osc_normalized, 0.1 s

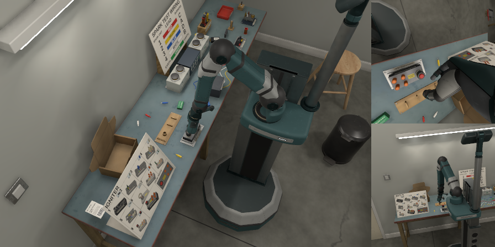R 136 -367 158, -47 -49 -74, 75 22 -62, 20, tips 15 22 124, 15 71 125, 6 43 74. Base. Camera 1058 29 1614, -52 -24 -82, -41 91 0

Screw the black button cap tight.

[-0.001, 0.005, -0.030, 0.046, 0.070, 0.233, 0.57, 0.000, 0.000, 0.000, 0.000, 0.000, 0.000, 0.000, 0.000, 0.000, 0.000, 0.000, 0.000]
